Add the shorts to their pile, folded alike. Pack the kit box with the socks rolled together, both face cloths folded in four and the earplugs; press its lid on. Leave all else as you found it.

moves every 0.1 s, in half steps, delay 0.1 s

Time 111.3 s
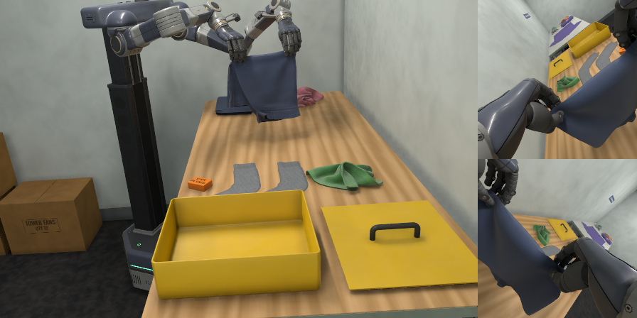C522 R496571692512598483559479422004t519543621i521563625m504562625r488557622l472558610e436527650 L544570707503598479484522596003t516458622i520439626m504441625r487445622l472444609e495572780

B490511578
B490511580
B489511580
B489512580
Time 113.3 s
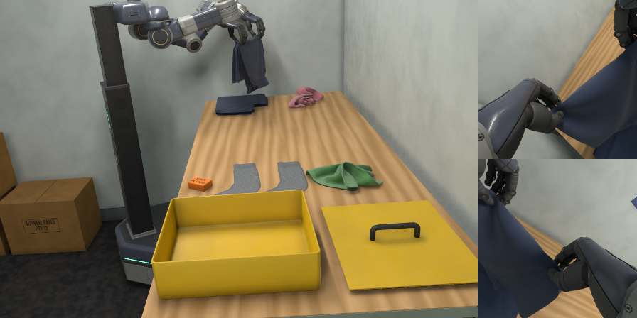C522 R496571807521598497597479488003t521542622i521562626m503559625r488555622l472556609e484527738 L518570851517598488420521556003t514458622i521439626m504441625r487444623l472444609e429572869

Ri500484494
hold
hold
hold
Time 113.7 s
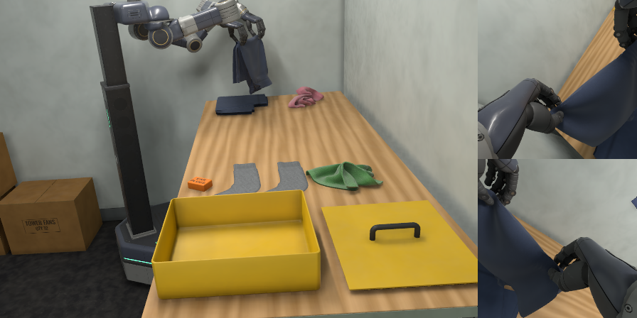C522 R496571807521598497597479488003t521542622i521562626m503559625r488555622l472556609e484527738 L518570851517598488420521556003t514458622i521439626m504441625r487444623l472444609e429572869

hold
hold
hold
R510500499500496500500 L500500502500494500500
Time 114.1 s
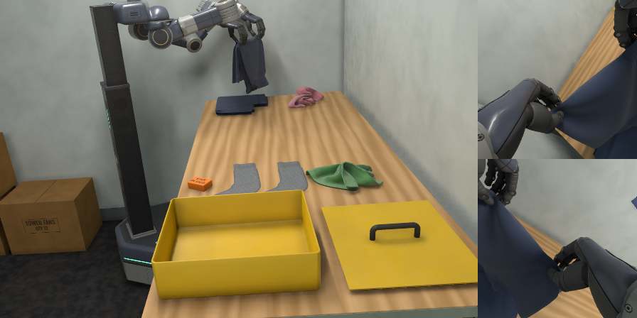C522 R496571807521598497597479488003t521542622i521562626m503559625r488555622l472556609e484527738 L518570851517598488420521556003t514458622i521439626m504441625r487444623l472444609e429572869

R520502499500490500500 L502502504500490500500
R526502498500488500500 L504502506500488500500
R530502498500488500500 L506500506500486500500
R530502500500486500500 L506500506500486498500r500502499
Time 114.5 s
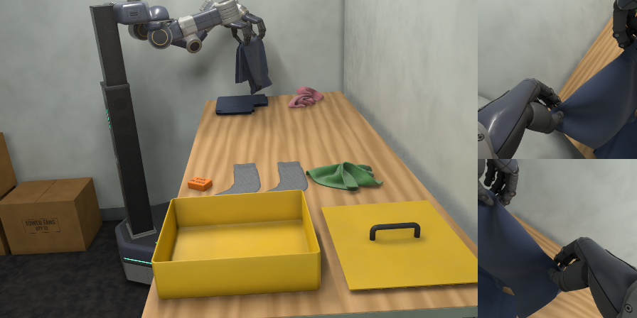C522 R501571807521598498598479494003t521542622i521562626m503559625r488555622l472556609e485528735 L519571853518598489416521550003t514458622i521439626m504441625r487444623l472444609e428572869

R532502500502486500500 L504502506502486498500
R532502500502486500500e500506470 L504502508500484500500
R534502500500484498500e498502474 L506502508500484500500
R534502500500484498500 L506504508500484500500
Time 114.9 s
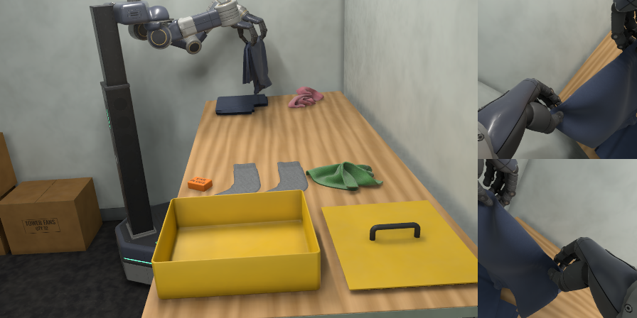C522 R508573807520598501598480505003t522542622i521562626m503559625r488555622l472556609e485529729 L521572855519598491411521540003t514458622i521439626m504441625r487444622l472444609e428574869

R534502500502486500500 L506504506500484500500
R534502500502486500500 L506504506500484500500
R532502500500486500500 L506502508502484500500
R530500500500486500500 L504502508502484500500
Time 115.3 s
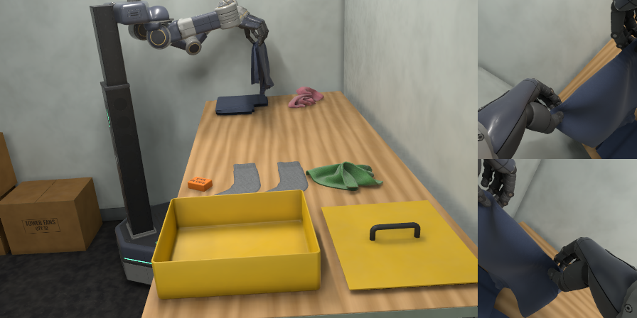C522 R517574808520598503597480516003t522542622i521562626m503559625r488555622l472556609e485531723 L523573856520598494406521529003t514458622i521439626m504441625r487444622l472444609e428575869

R528500500500486500500 L504500506500486498500
R526502500500488498500e499506486 L504502506500488498500
R524502501502490498500e499506490 L502502506500488500500
R514500499502494500500e500506494
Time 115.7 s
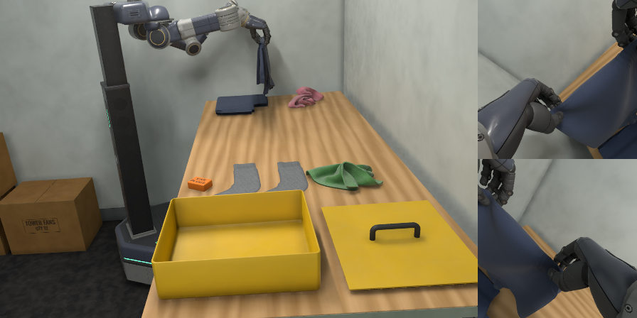C522 R523574808520598505594479525003t522542622i521562626m503559625r488555622l472556609e485533720 L525574858521598496404521519003t514458622i521439626m504441625r487444622l472444609e427575868

hold
hold
R494498500 L496500502
R492514500 L494514500
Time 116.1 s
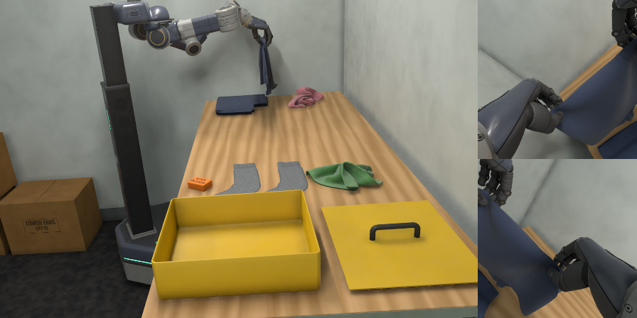C522 R525575808520598506594479527003t522542622i521562626m503559625r488555622l472556609e485534719 L525574858521598496404521517003t514458622i521439626m504441625r487444622l472444609e428576868

R488530499 L490530501
R486536499 L486536501
R484536499 L482534499
R478534499e502514502 L476532499
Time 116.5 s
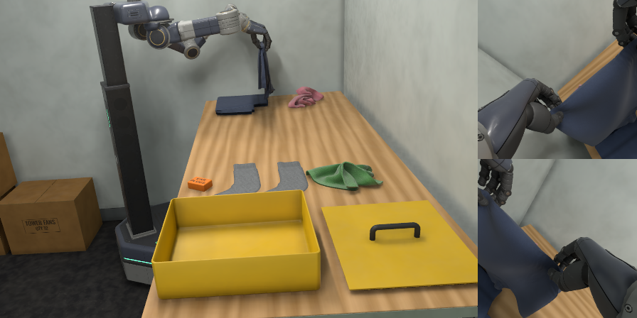C522 R523581808520598506594479527003t522542622i521562626m503559625r488555622l472556609e485537718 L523581858521598496404521517003t514458622i521439626m504441625r487444622l472444609e425580868

R472530500500500498500e502512502 L472532502
R464528500e502514506 L466530502500500498500
R458530500e502512506 L460528500
R456530501500500498500 L456530501
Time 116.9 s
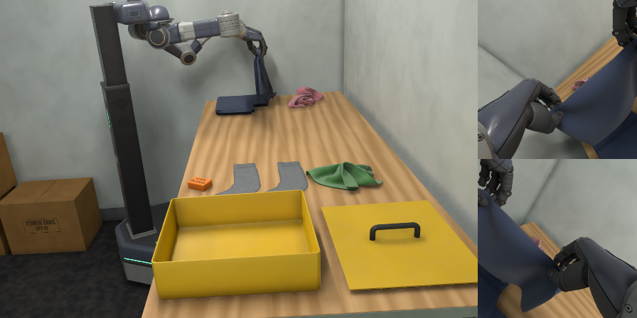C522 R516588808521598506594479527003t522542622i521562626m503559625r488555622l472556609e485540719 L517588858522598496404522517003t514458622i521439626m504441625r487444622l472444609e419588868

R456528501 L454530501
R456530501 L456530501500500498500
R458534498500500498500 L458532500
R458536498e503518514 L458534500500500498500
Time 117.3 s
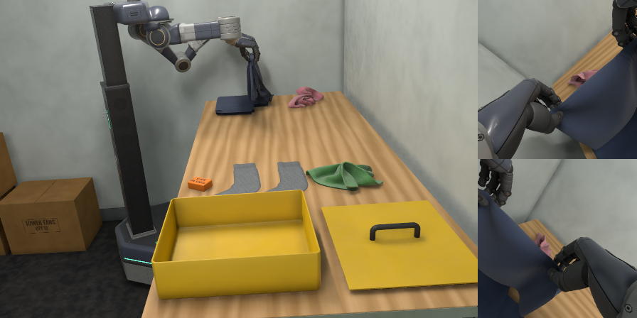C522 R507595809522597506594477527003t522542622i521562626m503559625r488555622l472556609e486544721 L508595859523597496404523517003t514458622i521439626m504441625r487444622l472444609e411597867

R458536500500500498500e503516516 L458536500500500498500e480520495
R458534500502500496500e503520518 L458536500500500496500e453532487
R458536500e501524520 L458538500
R456538501500500498500e501526524 L456538499500500496500
